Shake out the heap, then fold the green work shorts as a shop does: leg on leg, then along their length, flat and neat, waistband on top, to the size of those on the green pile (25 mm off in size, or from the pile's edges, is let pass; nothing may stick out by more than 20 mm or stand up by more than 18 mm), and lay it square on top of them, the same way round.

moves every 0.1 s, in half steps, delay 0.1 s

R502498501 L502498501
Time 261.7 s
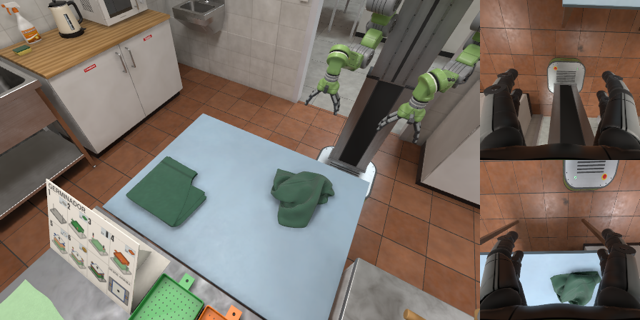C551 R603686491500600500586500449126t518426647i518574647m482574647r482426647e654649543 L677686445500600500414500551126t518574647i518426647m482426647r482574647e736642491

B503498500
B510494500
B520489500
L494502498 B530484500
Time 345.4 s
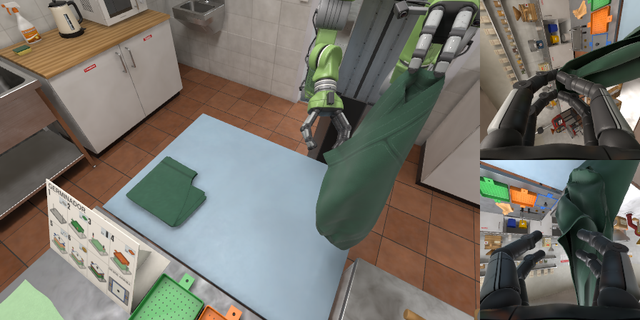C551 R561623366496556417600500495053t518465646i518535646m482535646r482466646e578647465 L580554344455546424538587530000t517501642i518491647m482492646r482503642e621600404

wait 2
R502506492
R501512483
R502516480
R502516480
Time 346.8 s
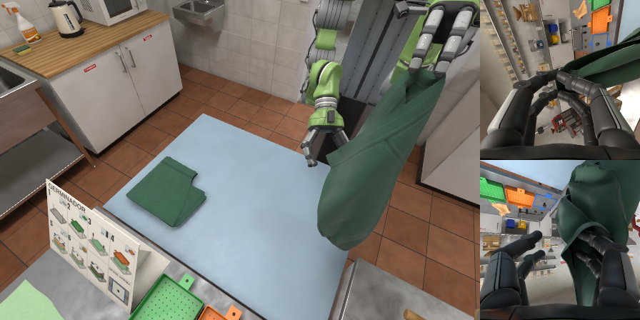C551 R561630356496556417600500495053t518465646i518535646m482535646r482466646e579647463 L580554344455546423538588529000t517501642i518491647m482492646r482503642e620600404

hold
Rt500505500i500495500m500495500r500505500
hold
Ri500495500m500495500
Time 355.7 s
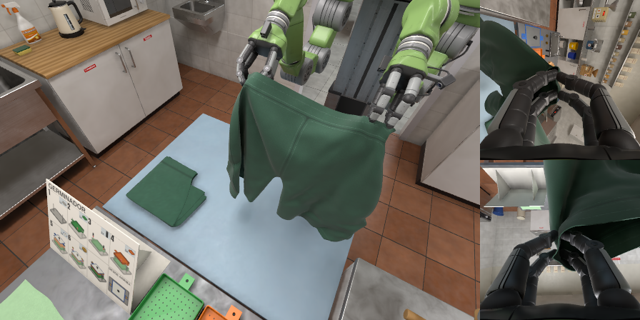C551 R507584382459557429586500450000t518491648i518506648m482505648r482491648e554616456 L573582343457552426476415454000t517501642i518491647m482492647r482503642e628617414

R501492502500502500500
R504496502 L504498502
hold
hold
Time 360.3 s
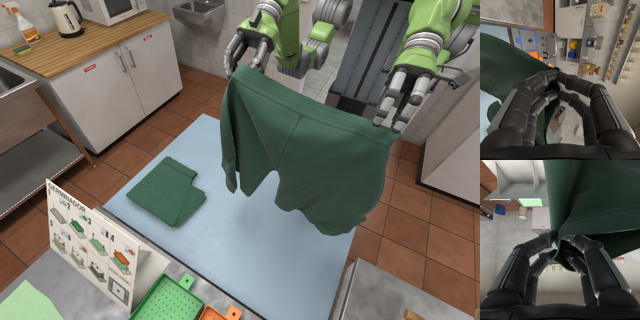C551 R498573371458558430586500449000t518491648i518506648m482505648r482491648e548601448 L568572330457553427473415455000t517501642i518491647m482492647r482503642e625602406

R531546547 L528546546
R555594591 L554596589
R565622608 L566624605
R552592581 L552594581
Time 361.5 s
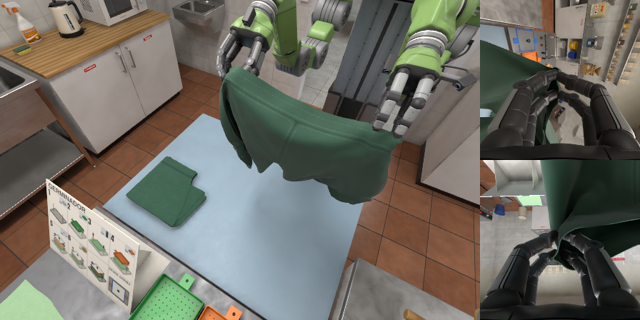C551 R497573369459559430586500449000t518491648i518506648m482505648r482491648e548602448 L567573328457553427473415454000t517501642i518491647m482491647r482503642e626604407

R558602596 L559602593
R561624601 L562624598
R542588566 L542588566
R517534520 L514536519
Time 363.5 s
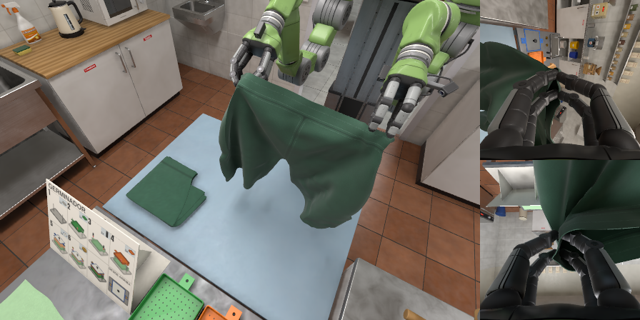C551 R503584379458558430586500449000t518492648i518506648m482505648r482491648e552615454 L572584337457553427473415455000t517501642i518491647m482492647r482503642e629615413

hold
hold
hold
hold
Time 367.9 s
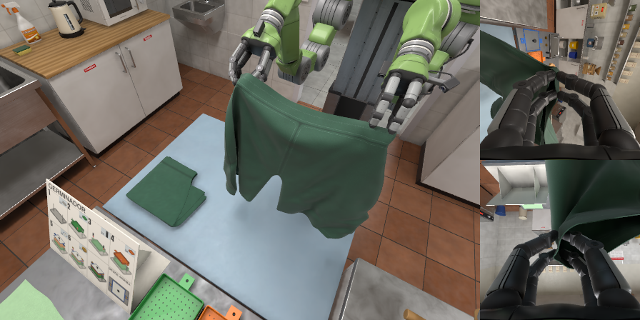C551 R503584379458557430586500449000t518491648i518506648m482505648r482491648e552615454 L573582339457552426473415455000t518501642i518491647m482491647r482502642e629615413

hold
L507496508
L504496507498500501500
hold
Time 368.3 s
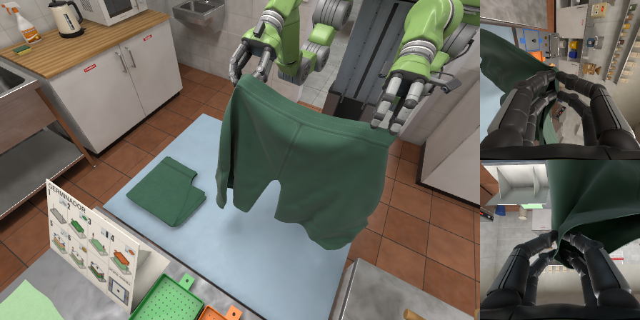C551 R503584379458557430586500449000t518491648i518506648m482505648r482491648e552615454 L573582339457552426473415455000t518501642i518491647m482491647r482502642e629615413

hold
hold
hold
hold
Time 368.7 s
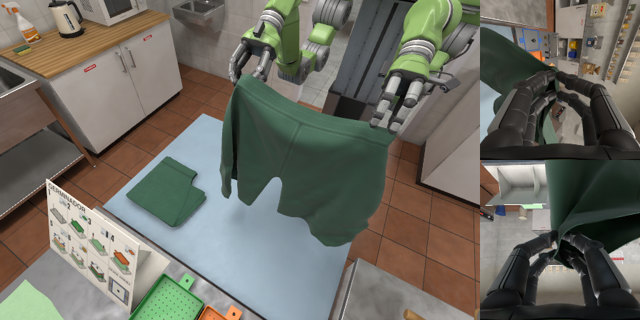C551 R503584379458557430586500449000t518491648i518506648m482505648r482491648e552615454 L573582339456552426473414456000t518501642i518491647m482491647r482502642e629615413

hold
hold
hold
hold
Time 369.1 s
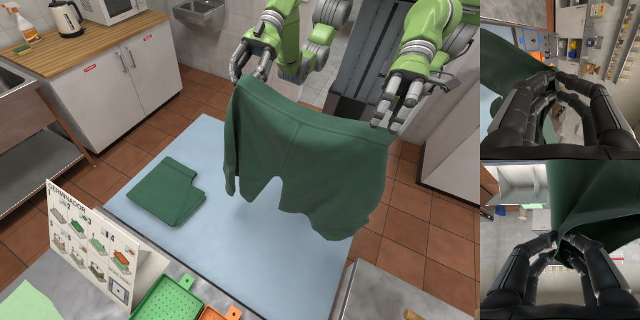C551 R503584379458557430586500449000t518491648i518506648m482505648r482491648e552615454 L573582339456551426474414456000t518501642i518491647m482491647r482502642e629615413

hold
hold
hold
hold
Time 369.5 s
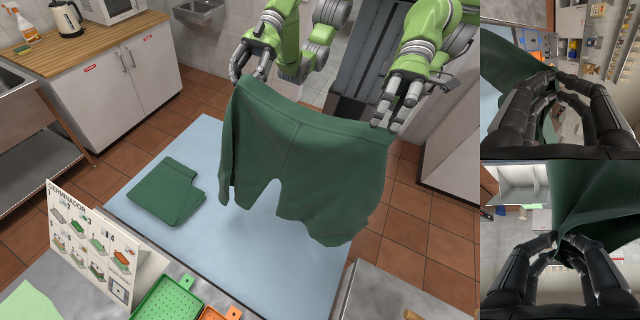C551 R503584379458557430586500449000t518492648i518506648m482505648r482491648e552615454 L573582339456552426474414456000t518501642i518491647m482491647r482502642e629615413

hold
hold
hold
hold
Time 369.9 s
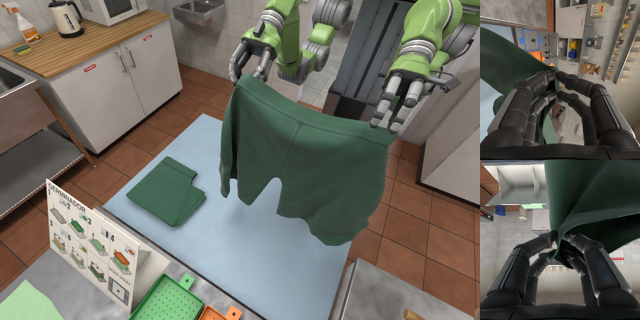C551 R503584379458557430586500449000t518492648i518506648m482506648r482491648e552615454 L573582339456552426474414456000t518501642i518491647m482491647r482502642e629615413

hold
hold
hold
hold
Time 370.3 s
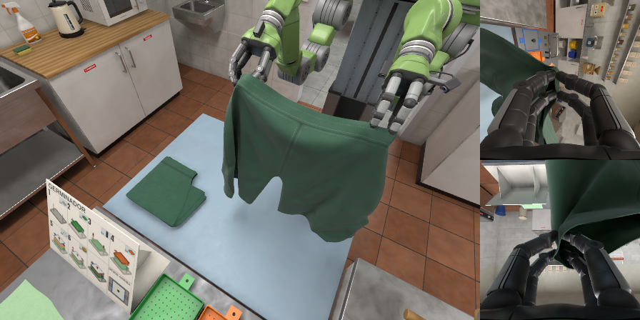C551 R503584379458557430586500449000t518492648i518506648m482506648r482491648e552615454 L573582339456552426474414456000t518501642i518491647m482491647r482502642e629615413

hold
hold
hold
hold
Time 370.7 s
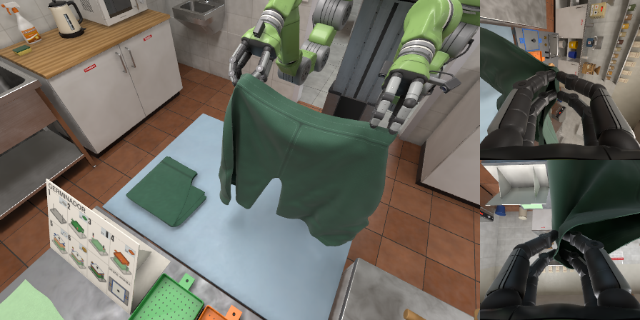C551 R503584379458557430586500449000t518492648i518506648m482506648r482491648e552615454 L573582339456552426474414456000t518501642i518491647m482491647r482502642e629615413

hold
hold
hold
hold
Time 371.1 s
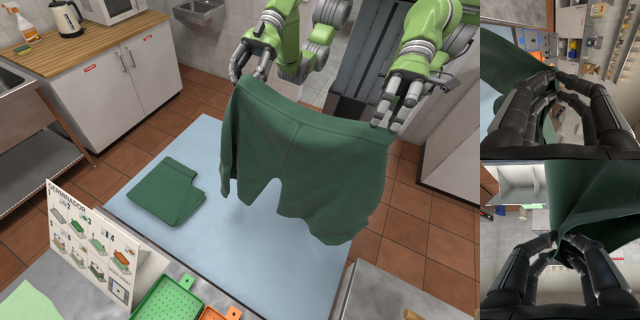C551 R503584379458557430586500449000t518492648i518506648m482506648r482491648e552615454 L573582339456552426474414456000t518501642i518491647m482491647r482502642e629615413

R488510472493506504500 L486510473495500503500
R470522443489510509500 L468522444490500506500
R464530429487512510500 L462528430491500508500
R464528429486514511500 L463528427489500509500
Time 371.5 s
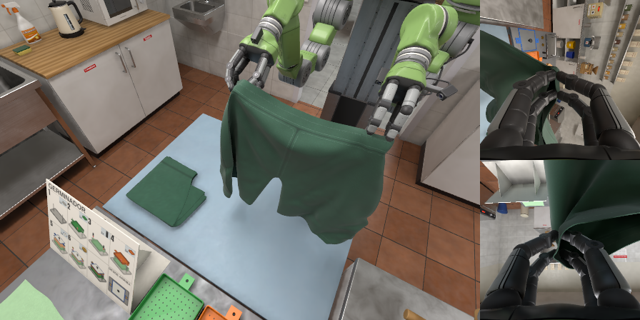C551 R498587372453553429583501445000t518491648i518506648m482505648r482491648e553618450 L568585332455547424476412459000t518501642i518491647m482491647r482502642e628618410

R465528430486514511500 L462528430486500508500
R467526434484512512500 L462526434486500508500
R466524436484514512500 L464522437486500508500
R463524436484514512500 L465522435486500508500
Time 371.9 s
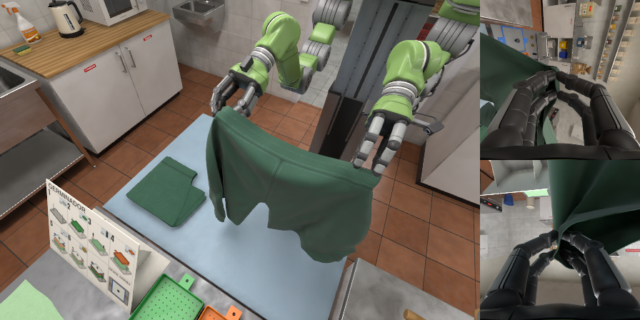C551 R490593356443542430578501437000t518491648i518506648m482505648r482491648e555621446 L559591316453539421480408466000t518501642i518491647m482491647r482502642e627619406

R464526433486514511500 L464524433486500508500
R467530438487512510500 L467528438488502507500
R487538471 L485538472
R508546509498502501500 L507548508498500501500
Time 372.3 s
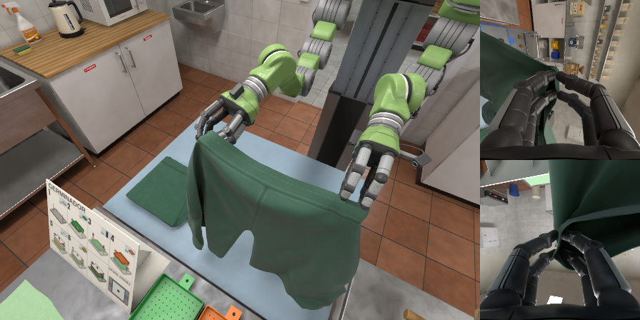C551 R482600342434533433571500430000t518491648i518506648m482505648r482491648e555621443 L551597302451531418484405473000t518501642i518491647m482491647r482502642e626619403

R519548531502502499500 L520552530503500498500
R522544536503500498500 L522548533503500498500
R520548532504500495500 L521548531503500498500
R518554529504500495500 L518554529505500497500
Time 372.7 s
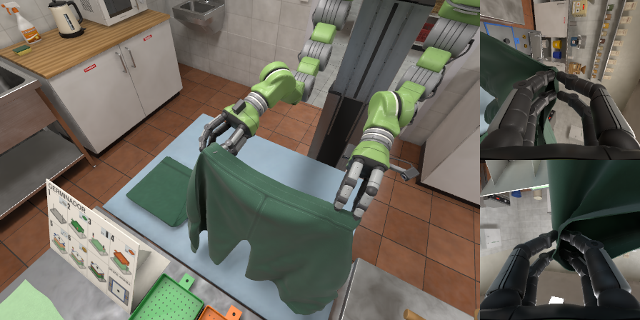C551 R485610347434535433571500430000t518491648i518506648m482505648r482491648e558631448 L555608307452533419483406471000t518501642i518491647m482491647r482502642e630629407

R522554536504500495500 L521556534507500496500
R528554546504500495500 L529556543505500497500
R532552553505502497500 L534554552505500497500
R535552558505502497500 L534552556505500497500
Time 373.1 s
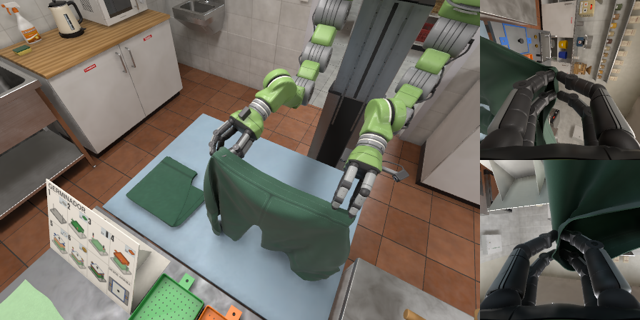C551 R490624357436540435571500430000t518491648i518506648m482505648r482491648e563641455 L560622317453539421480408467000t518501642i518491647m482491647r482502642e635639414

R535552558504500495500 L534552556505500497500
R533552555502500496500 L533554555505498497500
R532554553504500495500 L534556552505498497500
R531556551504500495500 L531556551507500496500
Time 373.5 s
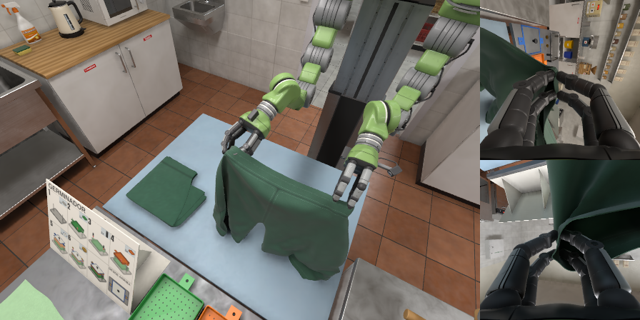C551 R497634368437543436571500430000t518491648i518506648m482505648r482491648e568651466 L567632327454542422479409464000t518501642i518491647m482491647r482502642e642649423

R532554553505502497500 L531556551507500496500
R533554555505502497500 L534556552505500497500
R533552555504500495500 L534556552505500497500
R533552555504500495500 L532554553505500497500
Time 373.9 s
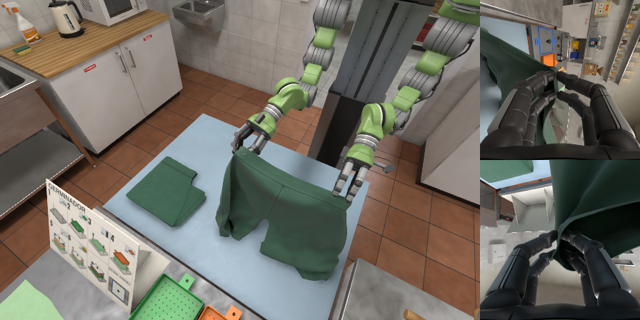C551 R503647379438547437571500430000t518491648i518506648m482505648r482491648e575659477 L573645338454546424477411460000t518501642i518491647m482491647r482502642e651657433

R532554553504500495500 L532554553505500497500
R532556553504500495500 L532556553507500496500
R532554553505500497500 L531556551507500496500
R532554553505500497500 L531556551505500497500
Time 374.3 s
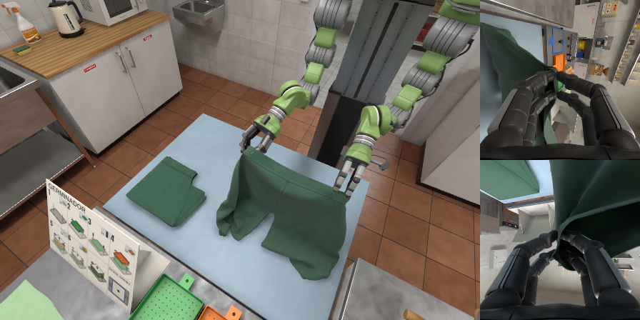C551 R510659390440551439571500430000t518491648i518506648m482505648r482491648e581665490 L580657349456550426475414457000t518501642i518491647m482491647r482502642e660662443

R532552553504500495500 L534554552505500497500
R533554555504502495500 L534554552505500497500
R533554555504502495500 L532554553504500495500
R532554553504500495500 L532556553505500497500
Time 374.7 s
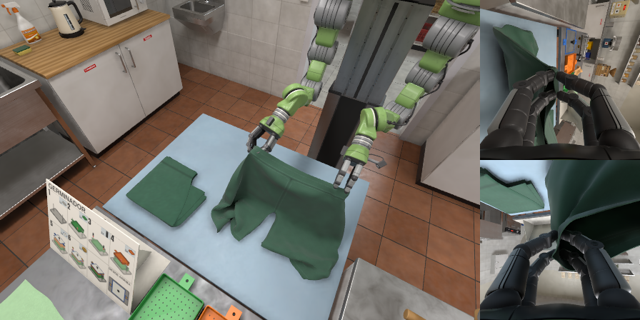C551 R517671402441555441571500429000t518491648i518506648m482505648r482491648e588668503 L586669360457554428473416454000t518501642i518491647m482491647r482502642e670666452

R529548548504500495500 L531550547505500497500
R527544544505500497500 L527546544505500497500
R528542542505500497500 L525542541505500497500
R526542543504500495500 L525542541505500497500
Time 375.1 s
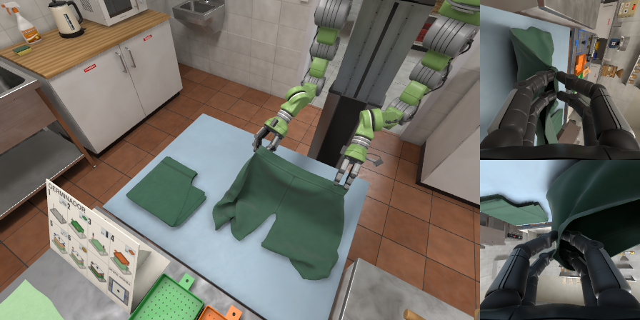C551 R523681412443559443571500430000t518492648i518506648m482505648r482491648e594668513 L592680371458557430471418451000t518501642i518491647m482491647r482502642e679667459

R526542543504500495500 L526544543505500497500
R526542543504500495500 L526542543505500497500
R527542544504500495500 L528542542505500497500
R527542544504500495500 L526542543505500497500
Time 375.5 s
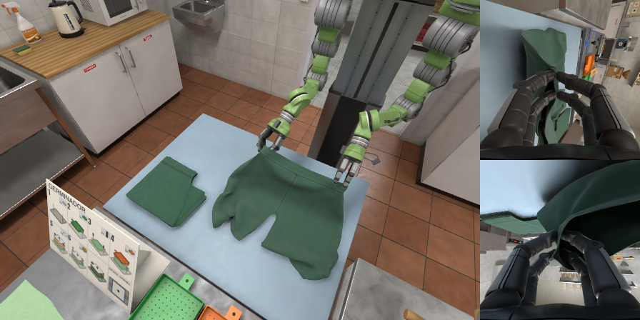C551 R529692422446563445571500430000t518492648i518506648m482506648r482491648e600667523 L598691381460561432469421447000t518501642i518491647m482491647r482502642e687666464

R526540543505500497500 L526542543505500497500
R526542543505500497500 L526544543505500497500
R526542543502500496500 L528544542507500496500
R526542543502500496500 L525544541
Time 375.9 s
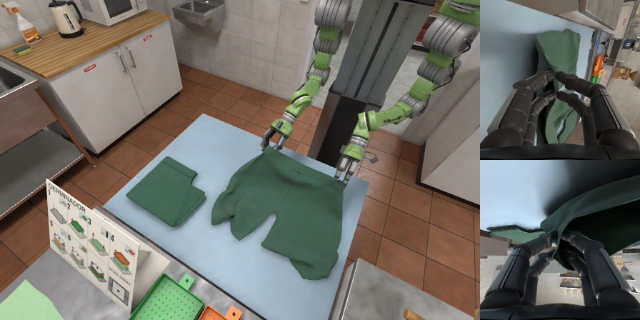C551 R534700430447566447571500430000t518492648i518506648m482506648r482491648e604665532 L603699389461564434467423445000t518501642i518491647m482491647r482502642e695665468

R526542543504500495500 L525542541505500497500t501481488
R526542543504500495500 L526544543507500496500m500541470
R526542543504500495500 L525542541505500497500
R526542543505500497500 L525544541505502497500
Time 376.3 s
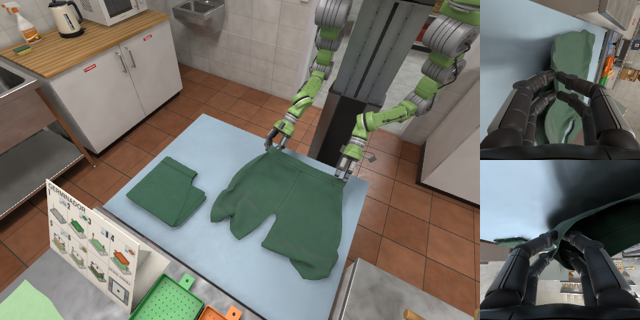C551 R539709439449569448571500430000t518492648i518506648m482506648r482491648e609662540 L609708397463568437466427441000t518501642i518491647m482491647r482502642e703664469

R523538538503500498500 L523540538505502497500
R521534534502500496500 L521536534503500498500
R520532532 L520534532503500498500
R520532532503500498500 L519532531503500498500
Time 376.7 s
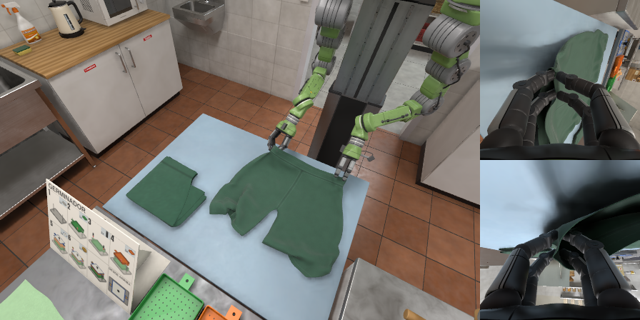C551 R544717447451572450571500430000t518492648i518506648m482506648r482491648e612659545 L613717405464570439464429440000t518501642i518491648m482491647r482502642e709662468

R520532532503500498500 L520532532503500498500
R520534532502500496500 L520532532503500498500
R521534534502500496500 L520534532503500498500
R519528531 L518532529503500498500
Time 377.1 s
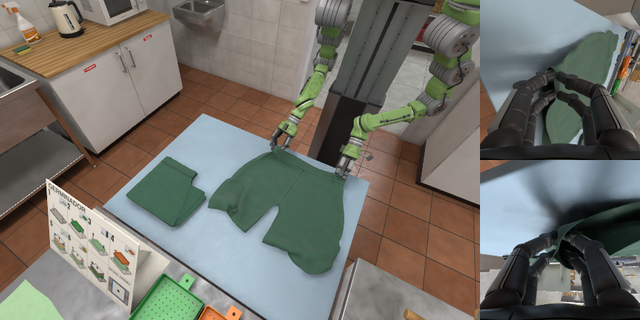C551 R548725454453574452571500430000t518492648i518506648m482506648r482491648e615656549 L617724412465572440463431438000t518501642i518491648m482491647r482502642e713661464

R511518519502500499500 L510520517
L504506507
hold
R498500501
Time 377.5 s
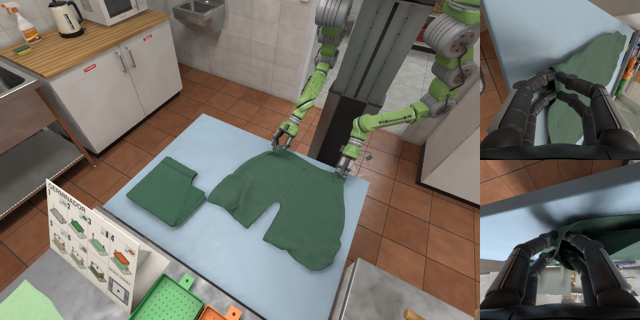C551 R550728457453574452571500430000t518492648i518506648m482506648r482491648e615656551 L620727416465573441463431437000t518501642i518491648m482491647r482502642e714661462

hold
hold
hold
R500500500
E496508
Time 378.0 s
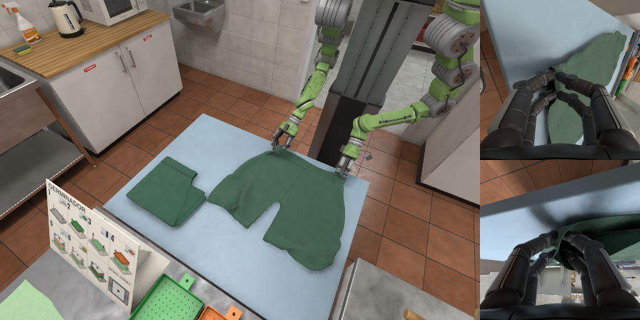C551 R550728458453574452571500430000t518492648i518506648m482506648r482491648e615655550 L619727415465573441463431437000t518501642i518491648m482491647r482502642e714661462

E487531
E476558
E470575
E472570
